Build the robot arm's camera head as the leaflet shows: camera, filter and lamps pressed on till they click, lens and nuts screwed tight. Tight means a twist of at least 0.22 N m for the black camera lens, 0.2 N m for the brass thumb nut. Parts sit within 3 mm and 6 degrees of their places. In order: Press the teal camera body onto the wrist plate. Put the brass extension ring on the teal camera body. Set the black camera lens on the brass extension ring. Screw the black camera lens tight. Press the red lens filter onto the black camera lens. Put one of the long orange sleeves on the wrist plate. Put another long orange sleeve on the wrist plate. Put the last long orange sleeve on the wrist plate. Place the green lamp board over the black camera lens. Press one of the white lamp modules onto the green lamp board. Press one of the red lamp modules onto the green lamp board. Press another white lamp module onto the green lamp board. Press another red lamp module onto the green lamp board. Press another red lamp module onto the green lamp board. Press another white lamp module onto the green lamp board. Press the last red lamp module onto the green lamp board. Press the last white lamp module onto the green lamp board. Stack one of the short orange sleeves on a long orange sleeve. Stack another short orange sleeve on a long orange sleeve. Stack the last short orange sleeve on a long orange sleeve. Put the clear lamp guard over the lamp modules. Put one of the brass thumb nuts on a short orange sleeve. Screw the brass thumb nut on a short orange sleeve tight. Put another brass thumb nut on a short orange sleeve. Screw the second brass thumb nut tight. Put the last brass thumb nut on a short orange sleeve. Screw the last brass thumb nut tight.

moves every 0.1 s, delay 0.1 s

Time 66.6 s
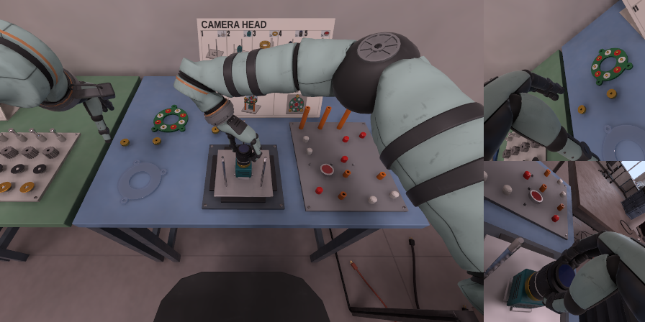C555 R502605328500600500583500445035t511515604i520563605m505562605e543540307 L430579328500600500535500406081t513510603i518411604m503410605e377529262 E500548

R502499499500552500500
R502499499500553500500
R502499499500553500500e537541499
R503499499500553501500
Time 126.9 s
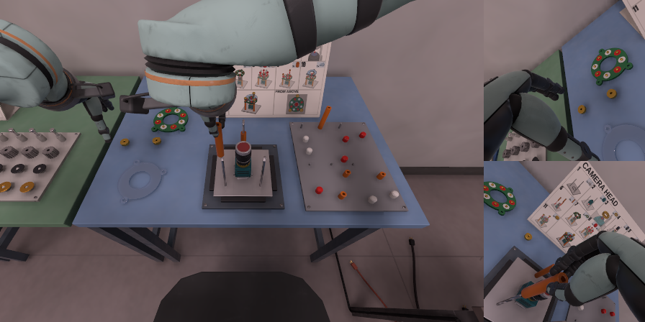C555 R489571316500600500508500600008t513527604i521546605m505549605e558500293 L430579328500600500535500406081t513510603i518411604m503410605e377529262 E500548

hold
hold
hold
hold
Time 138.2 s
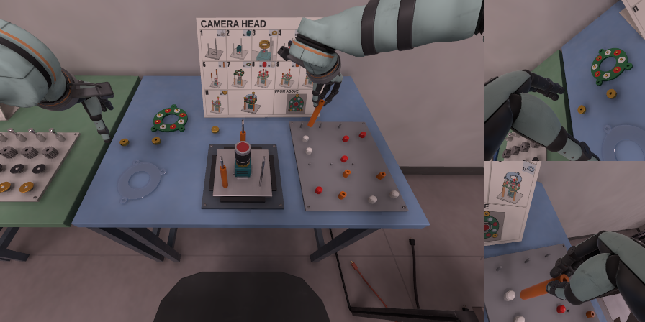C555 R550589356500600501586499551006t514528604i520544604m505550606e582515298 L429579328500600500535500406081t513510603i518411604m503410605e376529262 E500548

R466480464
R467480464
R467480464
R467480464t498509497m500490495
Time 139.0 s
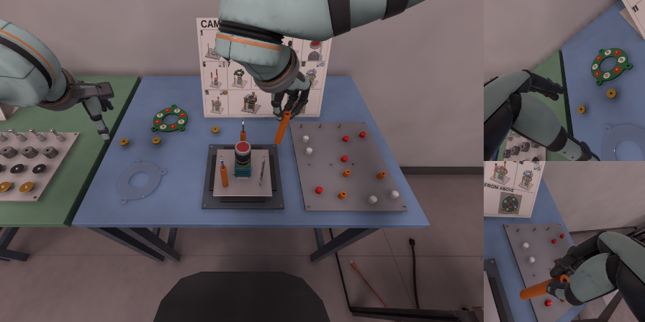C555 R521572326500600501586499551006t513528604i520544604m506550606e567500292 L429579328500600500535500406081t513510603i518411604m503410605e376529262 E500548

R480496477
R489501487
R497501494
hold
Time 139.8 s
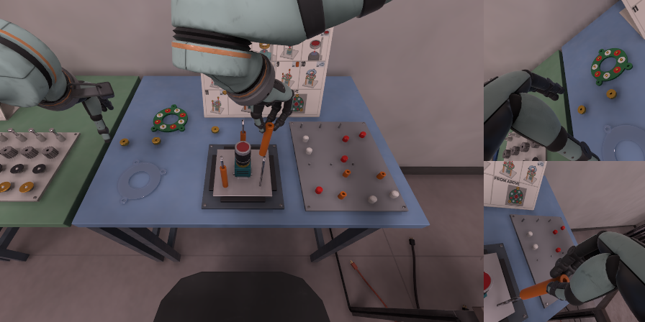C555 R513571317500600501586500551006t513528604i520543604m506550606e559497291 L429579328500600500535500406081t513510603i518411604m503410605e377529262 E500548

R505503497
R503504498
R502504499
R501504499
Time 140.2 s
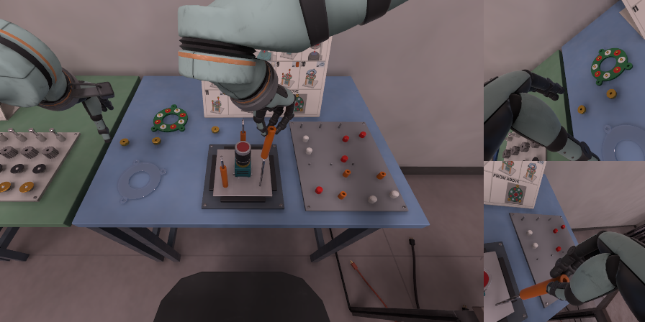C555 R514573317500600501586500551006t513528604i520543604m506550606e560498292 L429579328500600500535500406081t513510603i518411604m503410605e377529262 E500548

hold
R501500498
hold
hold
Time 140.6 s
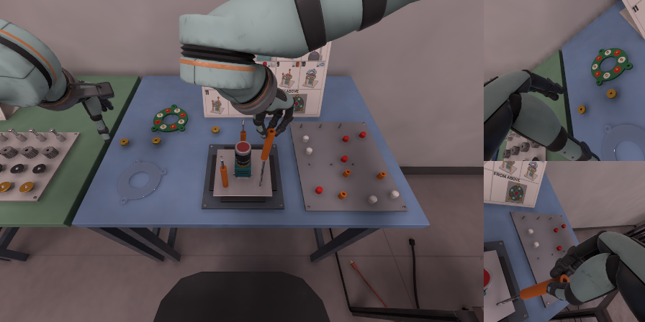C555 R514574316500600501586500551006t513528604i520543604m506550606e560499292 L429579328500600500535500406081t513510603i518411604m503410605e377529262 E500548

hold
R500500500499500498500
R498502501498500496500t497511497i500500501
R497503501498500496500
R498503501498500497500
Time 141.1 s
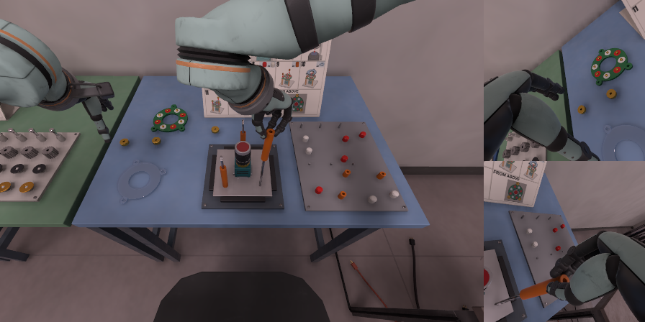C555 R514575317503600499586498551006t513528604i520544604m506550606e557499292 L429579328500600500535500406081t513510603i518411604m503410605e376529262 E500548

R500503500t500511497i499497499m499491496
R501504499
Ri499499499
hold
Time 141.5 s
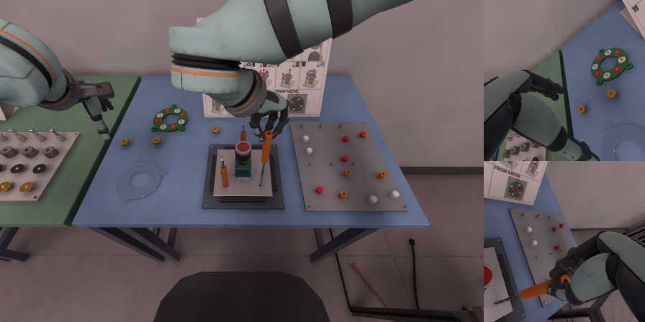C555 R513577317506600497586496551006t512527605i519542604m506550606e555500293 L429579328500600500535500406081t513510603i518411604m503410605e377529262 E500548

hold
R501499500
R501498500
R501498499
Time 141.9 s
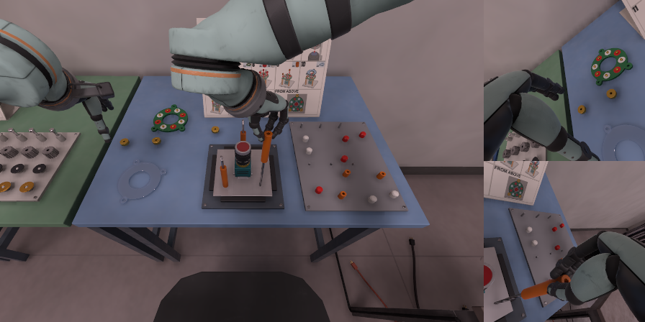C555 R513577318506600497586496551006t512527605i519543604m506550606e555500293 L429579328500600500535500406081t513510603i518411604m503410605e377529262 E500548

hold
hold
R501499498
hold
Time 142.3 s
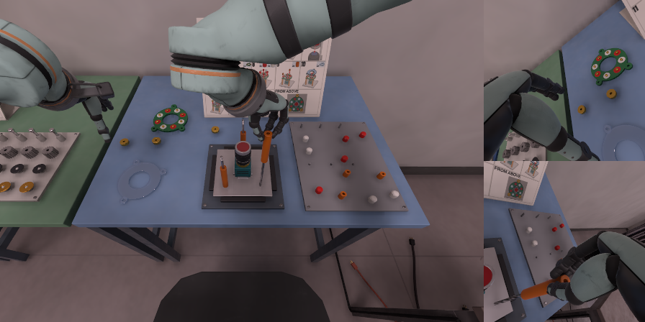C555 R513576317506600497586496551006t512527605i519543604m506550606e555500293 L429579328500600500535500406081t513510603i518411604m503410605e377529262 E500548

R502499498
hold
R502499499
R502499500
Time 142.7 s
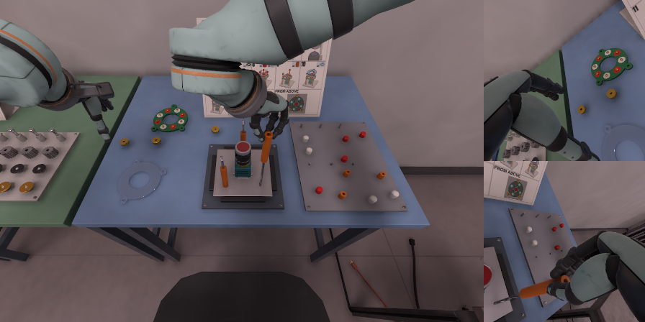C555 R513577317506600497586497551006t512527605i519543604m506550606e555500293 L429579328500600500535500406081t513510603i518411604m503410605e377529262 E500548

hold
R501499500m499490495
R500499500
R500500499
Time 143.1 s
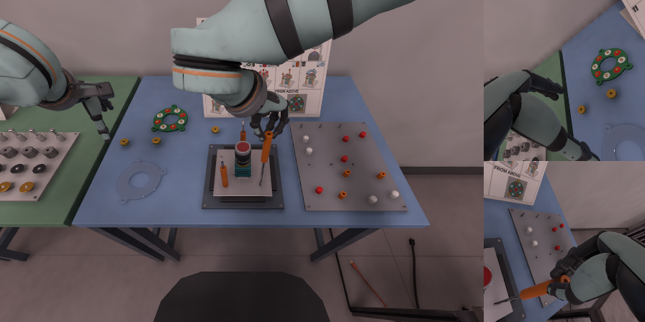C555 R513577318506600497586497551006t512527605i519543604m506550606e555500293 L429579328500600500535500406081t513510603i518411604m503410605e377529262 E500548

R501500498i501500500
R501500498
R501499498
hold
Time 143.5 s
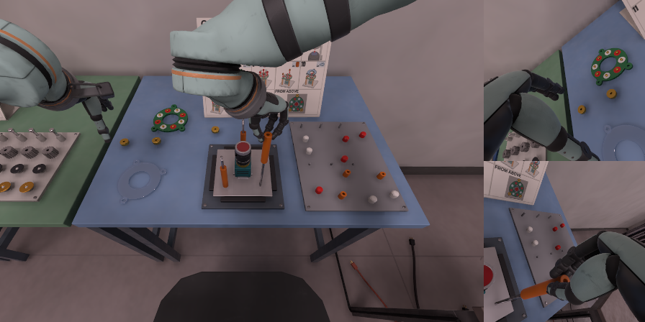C555 R513577317506600497586497551006t512527605i520543604m505549605e555501293 L429579328500600500535500406081t513510603i518411604m503410605e377529262 E500548

hold
R501509499i499498499m499491496
R501520499
R501528499i499499500e496521514
R501532499e496524515
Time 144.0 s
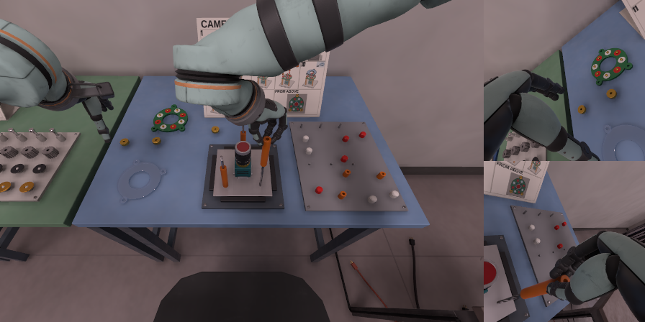C555 R513582317506600497586496551006t513528605i519542604m505549606e554503295 L429579328500600500535500406081t513510603i518411604m503410605e377529262 E500548

R502533499e496525514
R502533498
R501531498
R501528498
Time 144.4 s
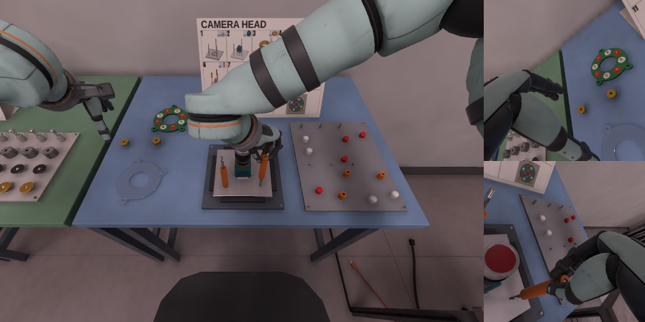C555 R513597317506600497586496551006t513528605i519543604m505549606e552514301 L429579328500600500535500406081t513510603i518411604m503410605e377529262 E500548

R501519498
R501510499
hold
Rt499508498m500493497
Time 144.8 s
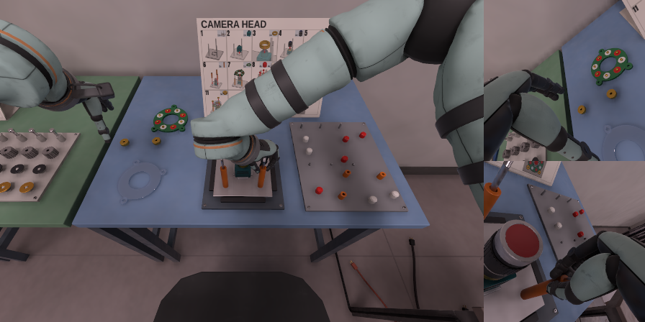C555 R513607317506600497586496551006t513528605i519543604m505550606e550521304 L429579328500600500535500406081t513510603i518411604m503410605e377529262 E500548

Rt500503499i500499500m500497499
Rt500499500i500501500m500501500
Rt500499500i500502500m500501500
Rt500498500i500503500m500502500
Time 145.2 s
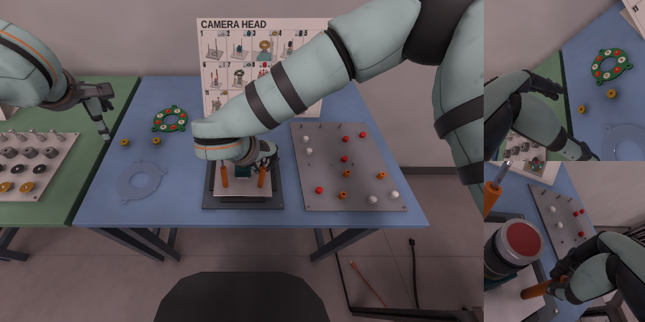C555 R513607317506600497586496551007t513527605i519543605m505550606e550521304 L429579328500600500535500406081t513510603i518411604m503410605e377529262 E500548

Rt500498500i500503500m500502500
Rt500495499i500508500m500505499
Rt500493500i500513501m500507500
R501499499t500495500i501511501m500506500
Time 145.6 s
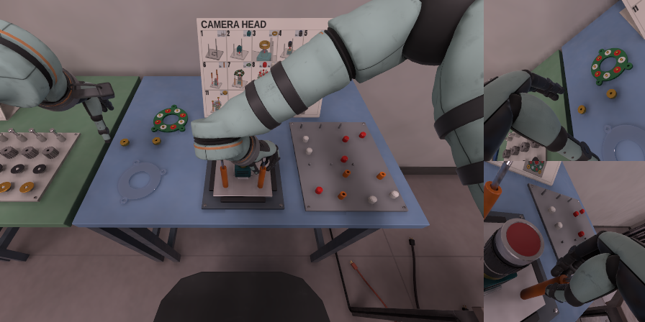C555 R513607317506600497586496551014t513524605i519547604m505553606e550521304 L429579328500600500535500406081t513510603i518411604m503410605e377529262 E500548

hold
Ri501503500
hold
Ri500501500m501500499
hold
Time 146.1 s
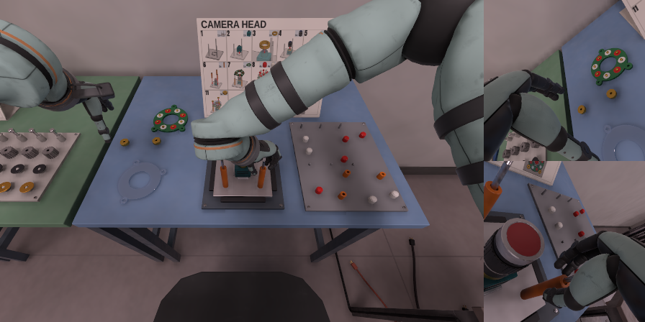C555 R513607317506600497586496551027t513519605i520559605m505559605e550521304 L429579328500600500535500406081t513510603i518411604m503410605e377529262 E500548

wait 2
Lm500501500
Li498500500m500513500
Li497500500m500540488
Li496500500m501547471
Li497500500m502536460
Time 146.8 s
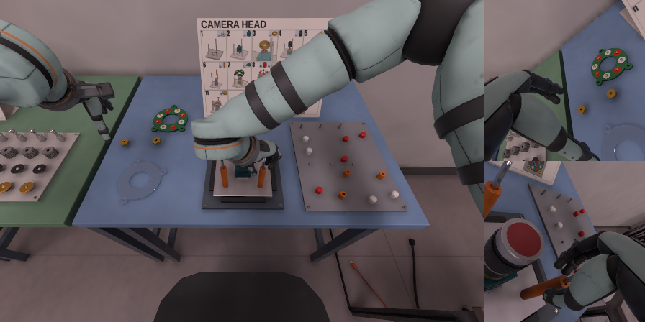C555 R513607317506600497586496551027t513519605i520559605m506559605e550521304 L429579328500600500535500406079t513510603i516411604m503427604e377529262 E500548

Li498500500m502516468
hold
hold
hold
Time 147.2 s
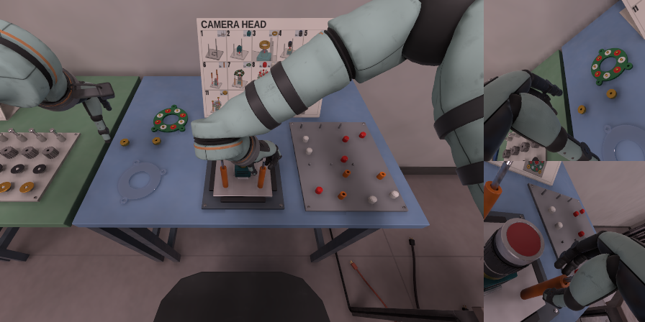C555 R513607317506600497586496551027t513519605i520559605m506559605e550521304 L429579328500600500535500406061t513511603i513411604m505463564e377529262 E500548

R501486499 L503493503t500495501i500505501
R501471499 L505492508t500491500i499510498
R502458499 L507507519t500488495i500511495
R505450499 L509525531t500487488i500512488
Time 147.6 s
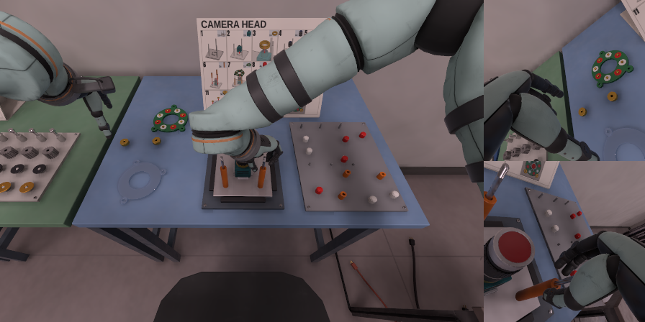C555 R513601317506600497586496551027t513519605i520559605m506559605e551516302 L430578330500600500535500406053t513506604i513417605m505463562e378529264 E500548

R514452502500497500500 L509534536501501500500t500488487i500511488
R525461505500493500500 L509536537t500493494i500504497
R537475506500488501500 L510535536t500495499i501505499m500500499
R547488507500484501500 L511535536501501501500t500498498i500501498m499500500
